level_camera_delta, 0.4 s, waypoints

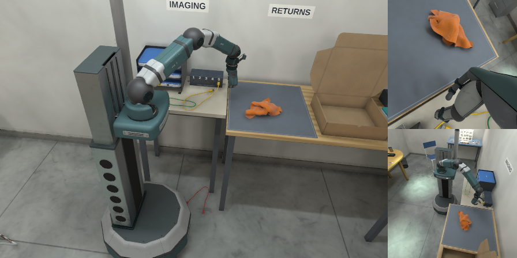R 239 851 1460, -15 80 58, 19 60 -78, 19, tips 21 7 125, 20 41 116, 6 40 64. Base. Camera 1740, 1 64 77, 100 -2 0

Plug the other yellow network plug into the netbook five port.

R404526531474484521499t500499500i500500499m500501500 B500500500
